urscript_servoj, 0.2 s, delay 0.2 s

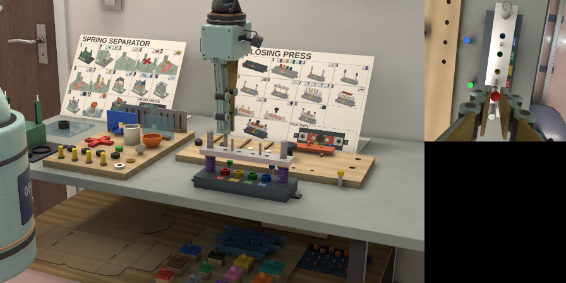R joints -6 30 128 0 22 37, 608 61 163, 0 0 -100, -52 -85 0, 14. Torso joints 152. Base. Camera 387 -1381 579, 12 94 -30, 99 -13 0
servoj([-0.1049, 0.5237, 2.2360, 0.0045, 0.3801, 0.6511])
rq_move(234)
set_torso([0.152])
set_base([0.000, 0.000, 0.0000])

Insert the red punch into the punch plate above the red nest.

servoj([-0.1057, 0.5322, 2.2366, 0.0013, 0.3720, 0.6555])
rq_move(244)
set_base([0.000, 0.000, -0.0002])
